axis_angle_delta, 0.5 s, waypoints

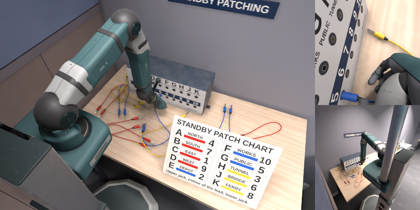R 564 -75 79, 69 43 -58, -12 -73 -68, 17, tips 17 24 106, 17 70 107, 7 43 74. Base. Camera -155 -431 963, 58 30 -76, 41 -91 -5

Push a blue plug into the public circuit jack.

position: -10.7 -1.9 -1.6; rotation: -0.73 -0.28 0.63 28.9; thumb: 0.0 0.0 0.0; index: 0.0 0.0 0.0; middle: 0.0 0.0 0.1
base: 0.0 0.0 0.0
